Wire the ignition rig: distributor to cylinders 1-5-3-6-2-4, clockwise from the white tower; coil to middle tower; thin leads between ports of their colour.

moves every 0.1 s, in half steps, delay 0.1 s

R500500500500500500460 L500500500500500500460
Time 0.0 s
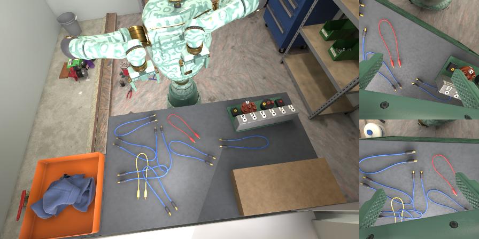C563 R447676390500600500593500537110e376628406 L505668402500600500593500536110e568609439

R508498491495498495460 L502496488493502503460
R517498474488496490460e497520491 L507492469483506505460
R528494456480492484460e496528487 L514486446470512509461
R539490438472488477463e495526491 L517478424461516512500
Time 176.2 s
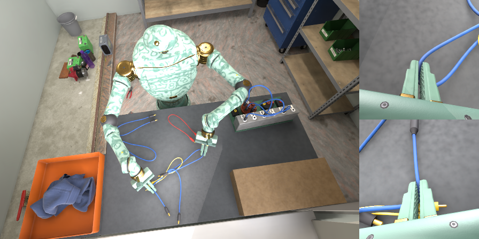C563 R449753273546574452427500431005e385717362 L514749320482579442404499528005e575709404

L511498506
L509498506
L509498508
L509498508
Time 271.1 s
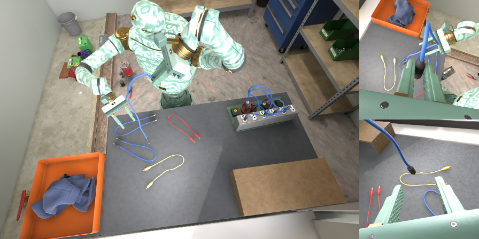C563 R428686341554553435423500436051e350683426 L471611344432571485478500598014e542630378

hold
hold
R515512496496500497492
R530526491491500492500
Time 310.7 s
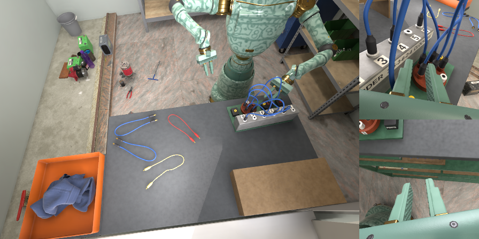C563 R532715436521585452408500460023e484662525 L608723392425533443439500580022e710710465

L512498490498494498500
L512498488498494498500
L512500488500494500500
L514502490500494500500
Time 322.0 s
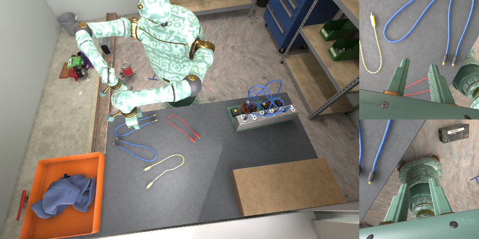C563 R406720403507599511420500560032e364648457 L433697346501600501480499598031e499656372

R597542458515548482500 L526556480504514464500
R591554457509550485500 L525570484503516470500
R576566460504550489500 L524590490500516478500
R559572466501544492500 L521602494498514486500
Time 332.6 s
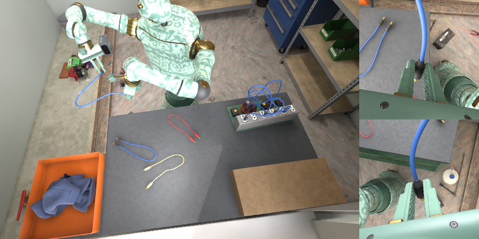C563 R380677417528588462419501442015e344650505 L421680380453588505510500600014e511663367

R436474485470456474500 L468464511503504539500
R432478484471460471500 L465468512505504541500
R426480481471464469500 L461472514504504545500e501564494
R421484478472468465500 L458478517506502548500e494576497
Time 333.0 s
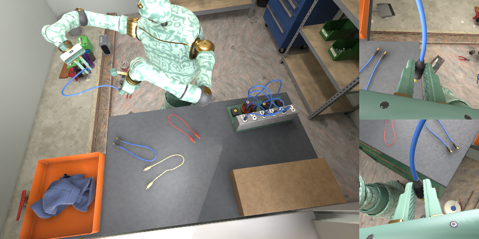C563 R367672414555571457438501422015e342657507 L414673382431572508512500599014e513670366

R423488476472474461500 L458482519506502548500
R431492478476484463500 L460488517505502543500
R444496482481492470500 L467494517504502537500
R460498487487496480500 L477498514503502527500
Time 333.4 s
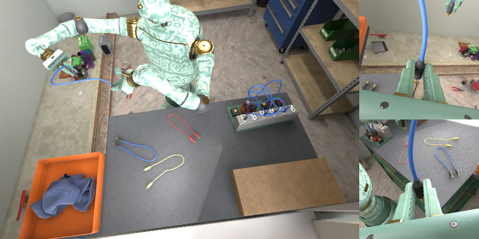C563 R350670409579544457452501412015e341663496 L405670386411545512514501599014e512686366

R477498490492498486500 L486498510503500517500
R493498495
L499500504500500502500
R502498502500500500500
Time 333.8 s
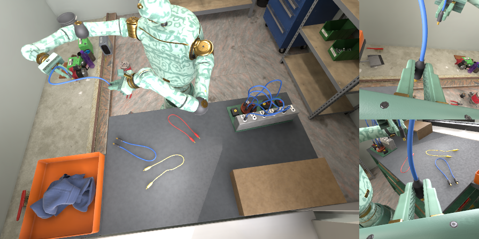C563 R346670407583534456453500412015e342666489 L402669387407535513514500599014e511694367

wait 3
L500500500
hold
L502500500
hold
hold
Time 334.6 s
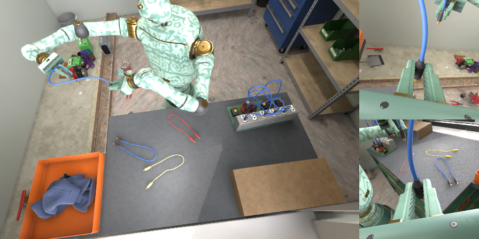C563 R346670407583534456453500412015e342666489 L402670387407535513514500599014e511694367

hold
B500500503
B500501508
B500502515
B501502522
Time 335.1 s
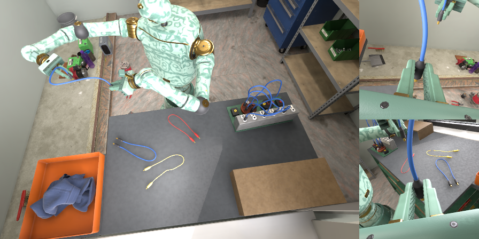C563 R347670405584534457455500411015e342666488 L404670386407535511512501599014e512694367

B501502528
R500500500 B501503534
B501504541
B501505547
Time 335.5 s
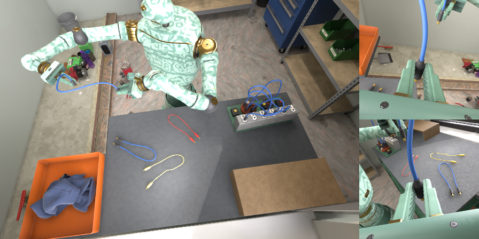C563 R356670392587534465463500407015e343666476 L415670379406535503503501600014e523694370

B501505552
B501505557
B501506562
B501507567
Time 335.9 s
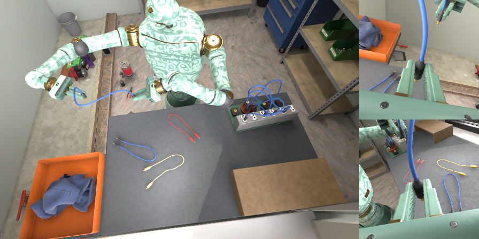C563 R376670372592534481479500402015e349666453 L436670368407535487486500599014e543694377

B501507570
B501507574
B501507576
B502508579
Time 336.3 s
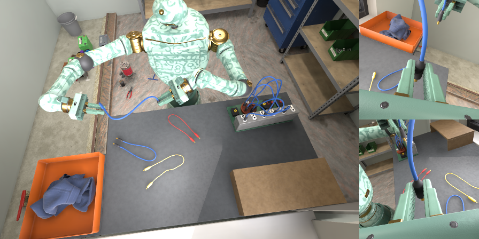C563 R407670350594534501501500400015e362666424 L466670360412535467465500594014e568694392

B502508581
B501508582
B501508583
B502508583
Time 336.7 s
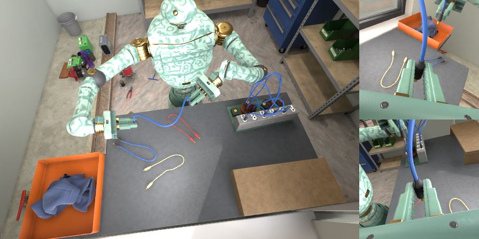C563 R447670334591534525526500404015e385666395 L502670359423535446443500582014e592694415

B502508582
B501508581
B501508580
B501507578
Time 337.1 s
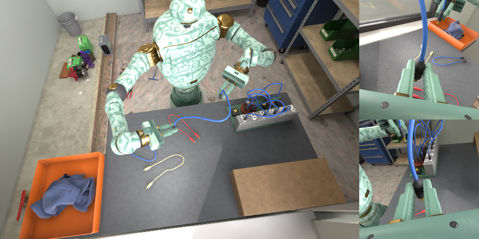C563 R495670330580534549552500415015e422666368 L541670369441535427422500562014e613694452

B501507575
B502507572
B502507568
B501506565
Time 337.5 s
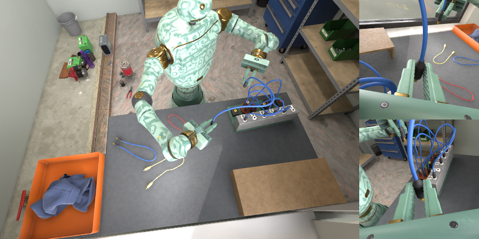C563 R528670334569534564568500427015e446666359 L566670381457535417411500546014e620694474

B501506560
B501505555
B501505550
B501504544
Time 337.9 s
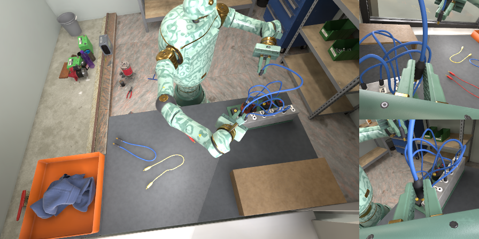C563 R557670344556534575580500440015e473666353 L586670398473535410404500529014e622694499

B501504538
B501503532
B500502525
B500502519
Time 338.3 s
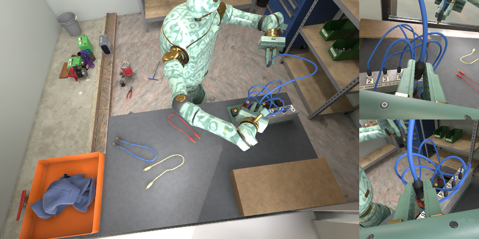C563 R574670353547534581586500450015e491666352 L597670409483534408402500518014e621694515

B500501512
B500501506
hold
hold
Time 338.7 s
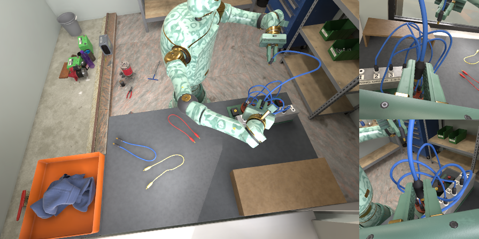C563 R579670356545534583588500452015e497666353 L599670413486535407401500515014e620694521

R500508502 L496520497
R500518502 L495542491
R500528500 L497564483498500500500
R498536502502500498500 L494580477
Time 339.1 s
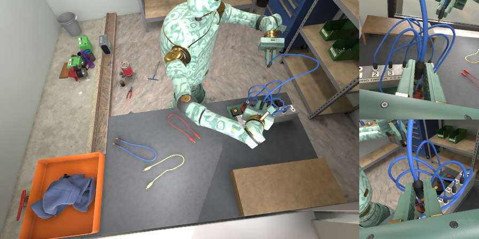C563 R579672356545534583588500452015e496667353 L599676411486534407401501515014e620697521

R498542502 L491594472496500501500
R498544500502500498500 L489600470
R500546500 L489604470
R500544502502500498500 L491602470498500500500
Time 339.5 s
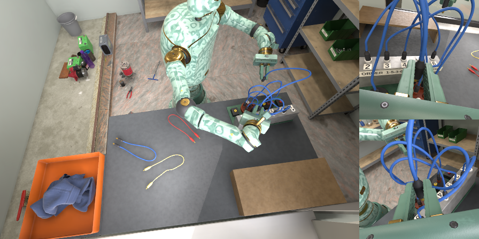C563 R579682356545532583588500452015e494671352 L597697404486532406401500515014e615710521

R500544502 L491602470496500499500
R500544502 L491600472496500501500
R500538502502500498500 L494588477
R500532502 L495572483498498500500
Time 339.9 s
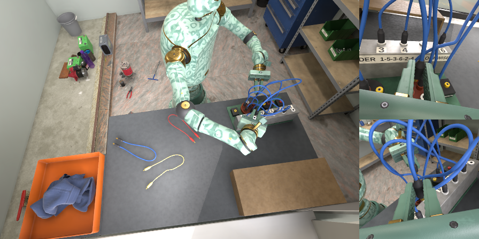C563 R579692356546531583588500452015e494676351 L595719397485530406401500516014e608723519

R498524500 L496552489
R498516500 L497534495
L498518500
hold
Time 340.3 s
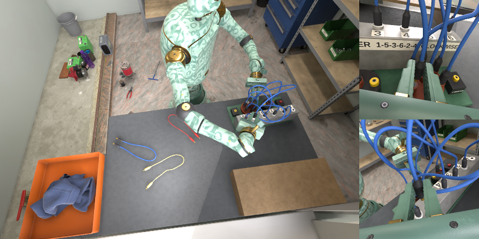C563 R579697356546530584588500452015e494679351 L595730395486529405401500515014e603729518

hold
hold
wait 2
R501498504
L500496500
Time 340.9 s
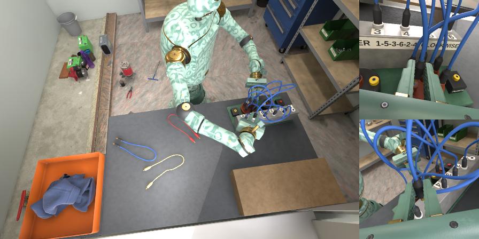C563 R579697356546530584588500452015e494679351 L595730395486529405401500515014e603729518

hold
L500498502
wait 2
L500500500
L500504500
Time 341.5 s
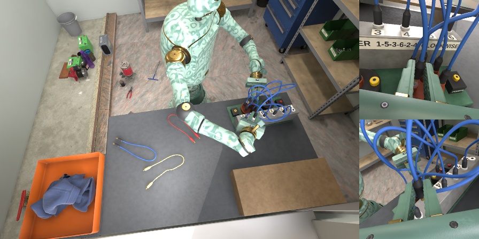C563 R580697356546530584588500452015e494679351 L595730395486529405401500515014e603729519

L500508500
L500510500
L498510500502500500500
L498510500
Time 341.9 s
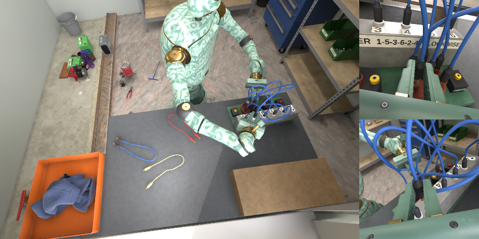C563 R580697356546530584588500452015e494679351 L595732395486529405401500515014e602730519

L500508502
L500510502
R500500500 L498512500
L498516500
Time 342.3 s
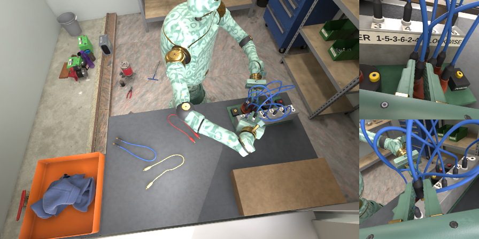C563 R580697356546530584588500452015e494679351 L595733395486529405401500515014e602730519

L498520500
L498524500506500501500
L498524500
L498528500508502499500
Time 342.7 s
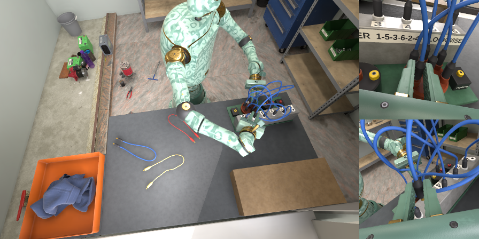C563 R580697356546530584588500452015e494679351 L595734395486529405401500514014e601731519

L498532500
L498536500510500502500
L500540500512500502500
L500544500514500502500
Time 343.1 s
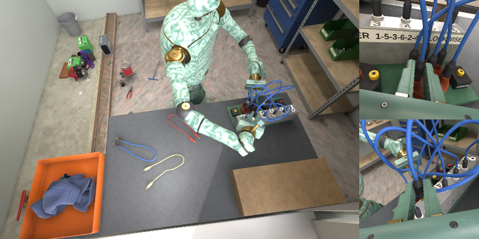C563 R579697357546530584588500452015e494679351 L595735395486528405401501515014e602731519

L500548500514500500500
L498552500516500501500
L500554502
R503502496 L503502496500500500500
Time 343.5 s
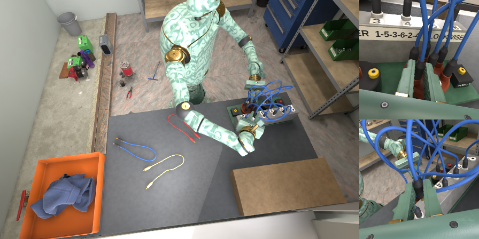C563 R579697357546530584588500452015e494679351 L595736395486530405401502515014e602731519

hold
hold
hold
hold
